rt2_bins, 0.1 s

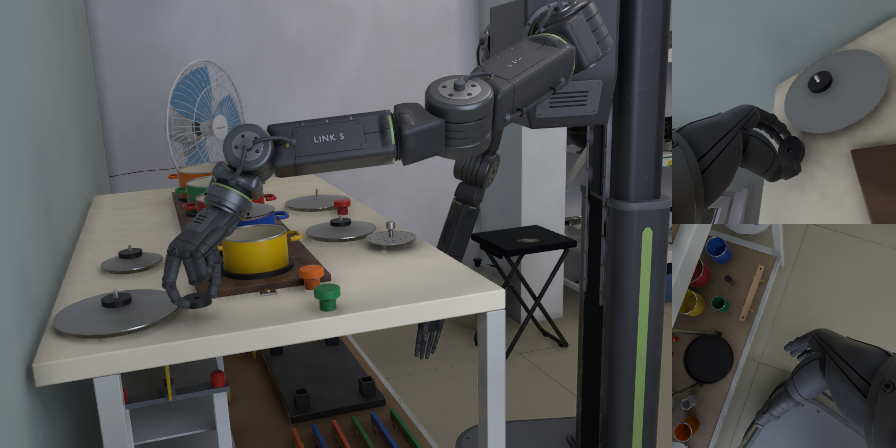R 276 -276 441, 27 72 -64, 10 -68 -73, 81, tips 13 -10 103, 18 89 104, 3 90 105, -11 90 102, -24 88 86. L 668 491 883, 1 0 -100, -74 -67 -1, 32, tips 12 -18 105, 20 -62 105, 5 -63 105, -8 -34 48, -18 -34 44. Base. Camera 478 1348 1177, 0 -97 -24, -100 1 -6

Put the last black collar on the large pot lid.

0 128 128 128 128 128 128 0 128 128 128 128 128 128 128 128 128 128 128 128 128 128 128 125 113 138 128 128 119 201 128 127 128 128 128 128 128 128 128 128 127 127 128 128 128 128 128 128
